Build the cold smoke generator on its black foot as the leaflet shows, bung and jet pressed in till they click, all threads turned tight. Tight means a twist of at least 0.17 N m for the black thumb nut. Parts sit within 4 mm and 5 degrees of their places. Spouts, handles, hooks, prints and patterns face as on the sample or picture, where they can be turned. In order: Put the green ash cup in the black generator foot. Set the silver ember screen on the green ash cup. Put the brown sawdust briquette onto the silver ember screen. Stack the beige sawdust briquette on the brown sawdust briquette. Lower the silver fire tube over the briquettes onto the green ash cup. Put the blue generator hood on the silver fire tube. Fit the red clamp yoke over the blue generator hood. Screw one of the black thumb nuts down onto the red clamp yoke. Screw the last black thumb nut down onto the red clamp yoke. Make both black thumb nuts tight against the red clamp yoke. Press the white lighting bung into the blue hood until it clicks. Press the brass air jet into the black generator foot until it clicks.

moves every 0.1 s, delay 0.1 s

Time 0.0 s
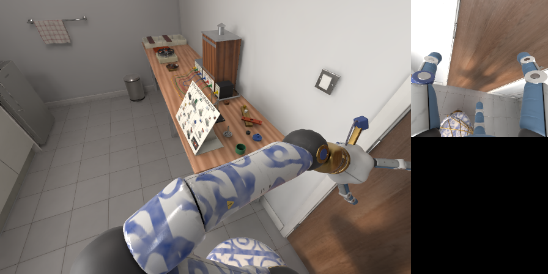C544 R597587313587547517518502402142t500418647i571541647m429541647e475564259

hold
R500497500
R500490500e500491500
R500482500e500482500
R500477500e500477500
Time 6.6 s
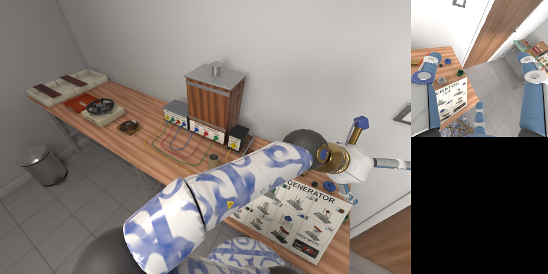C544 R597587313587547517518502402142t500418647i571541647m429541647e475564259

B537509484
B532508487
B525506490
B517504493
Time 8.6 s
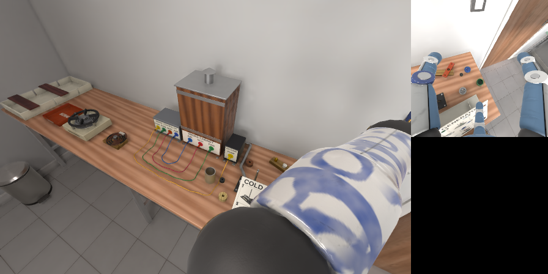C544 R624591323567564538529524407142t500418647i571541647m429541647e516537255

R549538507501498508500e569487510
R548545505499499508500e568494515
R545551503497500507500
R541555501496500506500
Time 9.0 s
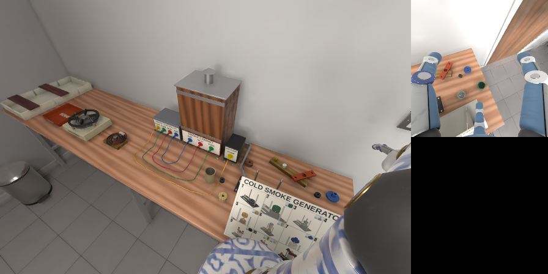C544 R645610326558572538528526408142t500418647i571541647m429541647e545534261

R535555499495500505500e554511522
R529553497494500504500e546513524
R523549496494499503500e539514522
R519543495494499502500
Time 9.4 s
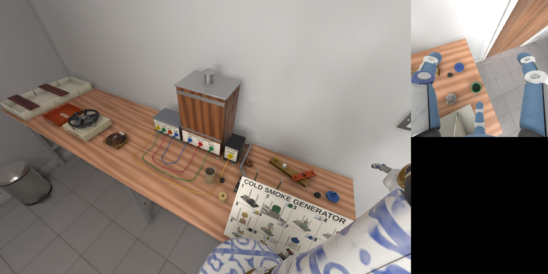C544 R657631325553579532527521406142t500418647i571541647m429541647e563538268

R514534495495500501500
R508524497497500501500
R504514498498500500500
R502505498499500500500
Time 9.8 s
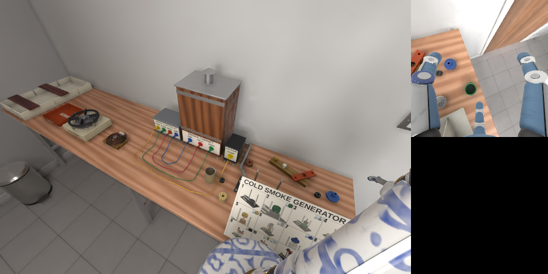C544 R662645323550582528527515405142t500418647i571541647m429541647e574543275

hold
hold
hold
R498504500499499501500t500502500i498499500m502499500
R496510498497498502500t500508500i493496500m507496500
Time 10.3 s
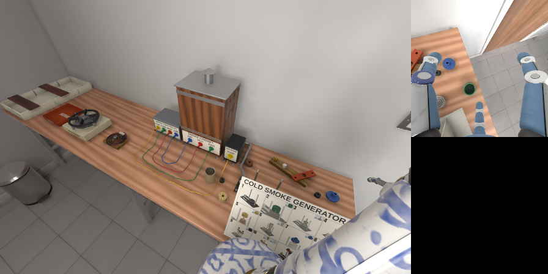C544 R662646323550582527527515405142t500418647i571541647m429541647e575544276

R493519496495495503500t500512500i490494500m510494500
R490527495493493505500t500511500i490495500m510495500
R487535493490490507500t500509500i491495500m509495500
R485540492488487508500t500506500i491495500m509495500
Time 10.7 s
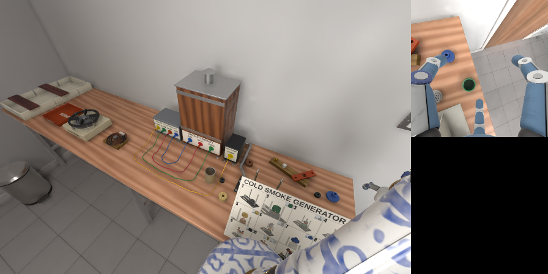C544 R659653321545586524533510406125t500429647i561535647m439535647e578546277

R484542492489487510500t500505500i491494500m509494500
R484541492490489510500t500505500i491495500m509494500
R486536493491491510500t500506500i491494500m509494500
R488529494493493509500t500507500i490495500m510495500
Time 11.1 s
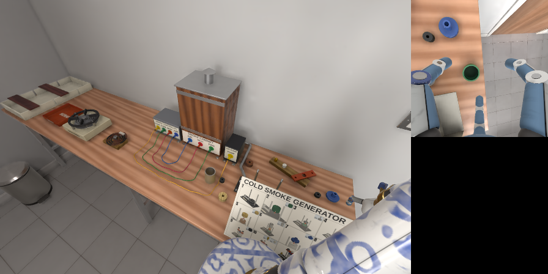C544 R651674317527595515550499413102t500437647i550529647m450528647e589554281

R492520495496496506500t500508500i490494500m510495500
R495512497498498504500t500509500i492495500m504498500
R497505499499499502500t500509500i496497500m504497500
Rt500508500i497498500m503498500
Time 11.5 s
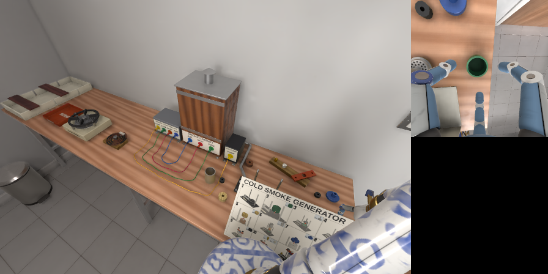C544 R648681315519598511555499417083t500446647i540523647m459524647e592558282

Rt500504500
Rt500505500
Rt500502499i497498499m503499499
R501501501499500501500t500508499i490494498m510494498
